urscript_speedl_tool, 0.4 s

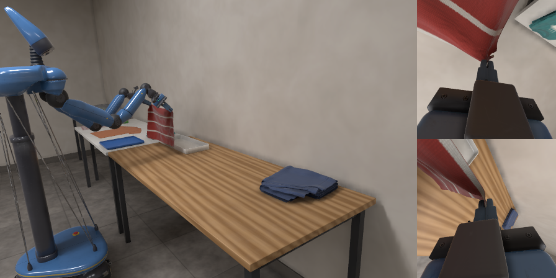R -281 291 2048, 70 71 7, 71 -70 7, 5. L -491 274 2358, 72 47 51, -66 23 72, 2. Base. Camera 628, -1 24 97, 100 5 0

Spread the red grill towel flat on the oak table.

speedl(in_tool([0.000, -0.001, 0.001, 0.00, 0.00, 0.00]), a=5) # right
rq_move(254) # right
speedl(in_tool([0.002, 0.001, 0.000, 0.00, 0.00, 0.00]), a=5) # left
rq_move(255) # left
set_base([0.000, 0.000, 0.000])
